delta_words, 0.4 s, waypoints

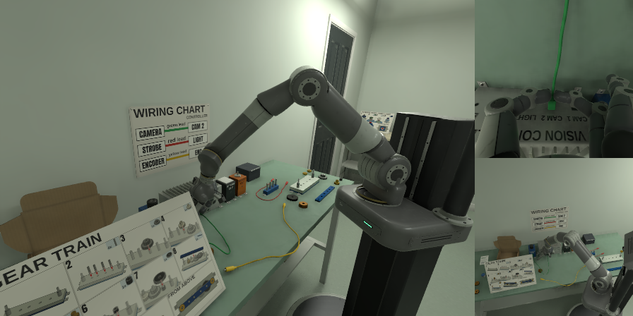R -145 519 806, -22 97 13, -61 -4 -79, 3, tips 0 -17 158, 30 103 173, 0 10 159, -30 102 173. Base. Camera 563, 1 31 95, 100 -3 0

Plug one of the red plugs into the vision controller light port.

R right 26 up 53 near 18 tipaway 0 open 34t500485501i500523484m500520501r500523484 B500500500
